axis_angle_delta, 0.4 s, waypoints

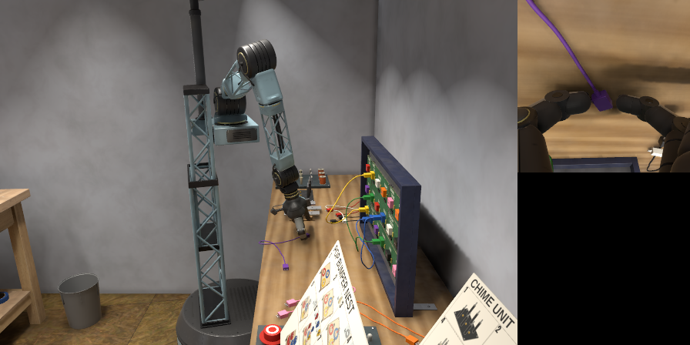R 291 -422 13, 26 0 -97, 22 97 6, 29, tips 0 -28 158, 30 125 157, 0 25 160, -30 122 160. Base. Camera -142 -1966 753, 16 95 -28, 98 -18 -5

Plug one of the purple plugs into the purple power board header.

position: 0.2 -0.1 -0.2; rotation: 0.01 -0.34 0.94 25.7; index: 0.0 0.0 0.0; middle: 0.0 0.0 0.0; ring: 0.0 0.4 -0.4
base: 0.0 0.0 0.0
